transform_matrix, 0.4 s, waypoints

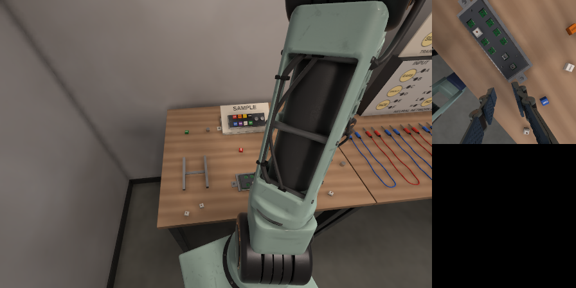R 208 -263 75, 1 1 -100, 81 -58 0, 36. Base. Camera -8 109 665, 61 -22 -77, -34 -94 0
matrix: 0.582 0.813 0.010 0.208 0.813 -0.582 0.012 -0.263 0.016 0.001 -1.000 0.075; gripper: 0.036
base: 0.000 0.000 0.000

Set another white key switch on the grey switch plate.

matrix: 0.853 0.521 0.005 0.146 0.521 -0.853 0.006 -0.395 0.007 -0.002 -1.000 0.058
